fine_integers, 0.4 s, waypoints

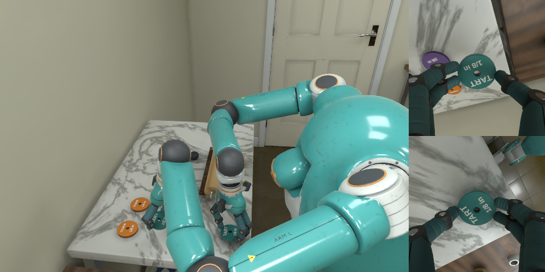R 304 66 33, -1 1 -100, -85 53 1, 49, tips 0 -34 145, 12 32 146, -12 31 146. L 494 108 101, 28 -9 -95, 45 89 5, 49, tips 0 34 145, 12 -33 146, -12 -32 146. Base. Camera 260 701 721, 15 -85 -51, -99 -15 -3
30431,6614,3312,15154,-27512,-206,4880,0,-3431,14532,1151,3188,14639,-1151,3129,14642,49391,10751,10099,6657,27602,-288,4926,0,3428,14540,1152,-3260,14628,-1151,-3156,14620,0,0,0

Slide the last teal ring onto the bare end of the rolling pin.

30625,6984,10281,16052,-29059,-1230,3419,0,-2526,14390,1152,2504,14524,-1152,2592,14605,49380,10745,10054,6660,27608,-291,3431,0,2539,14346,1151,-2461,14512,-1151,-2631,14547,-21,-6,-2
